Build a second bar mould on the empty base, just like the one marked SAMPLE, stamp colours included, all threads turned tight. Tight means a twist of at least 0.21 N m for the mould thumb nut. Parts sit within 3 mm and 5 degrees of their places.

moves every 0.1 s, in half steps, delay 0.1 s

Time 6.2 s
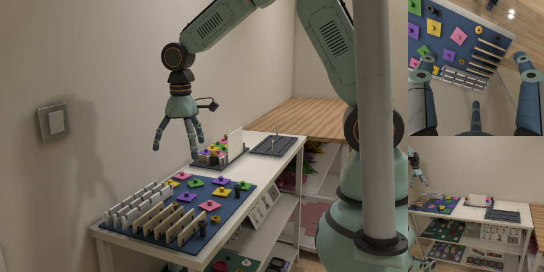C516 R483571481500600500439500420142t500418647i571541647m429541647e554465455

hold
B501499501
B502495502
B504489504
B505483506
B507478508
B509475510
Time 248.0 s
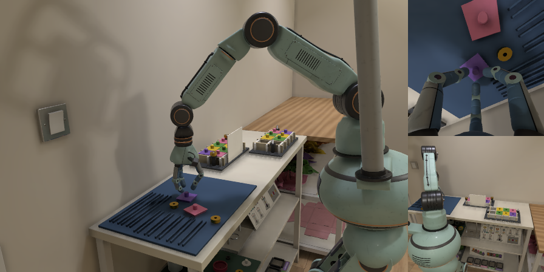C516 R480617515500600500400500509030t500477647i520512646m480511646e543494517

R499520502
R500520500t500505500i496497500m504498500
R500518500
R500514500t500505500
R500508500t500505500i496498500m504498500
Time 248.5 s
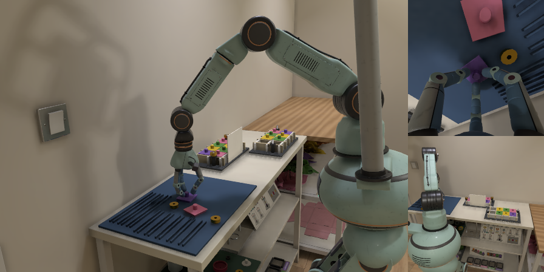C516 R480621515500600500400500508024t500480647i517510646m482510646e541497518

Rt500505500i496498500m504498500
R500500500t500505500i496498500m504498500
Rt500505500i496497500m504498500
Rt500500499i500499500m504498500
Rt500501499i499499499m501499499
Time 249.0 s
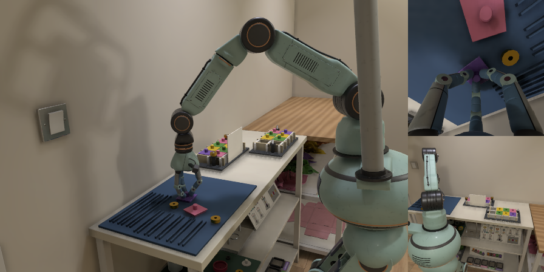C516 R480622515500600500400500508013t500487647i513508647m487508647e540498518

Rt500507496i492495495m507496495
Rt500513494i485491491m513492492
Ri486492492m512493493
Rt500511495
hold
R500494500
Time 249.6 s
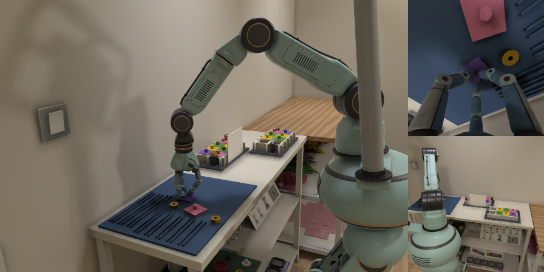C516 R480623515500600500400500508010t500488646i512507646m489507646e540498518

R500486500
R501474503
R503466506
R514454519
R526448535
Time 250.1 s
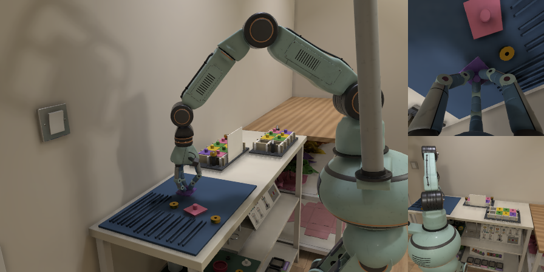C516 R481616516500600500400500508010t500488646i512507646m489507646e543494518

R538444555
R550446571
R556452580501502498500i486492492m512492493
R558458580t500512494i484491491m514491492
R559462583t500514493i482490489m515490490
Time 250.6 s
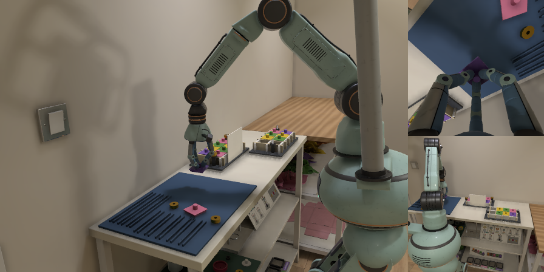C516 R494602534500600500400500509010t500488646i512507646m489507646e555481526

R561466584i481489489m516489490
R562468587
R562470587
R562472587501502498500
R562474587
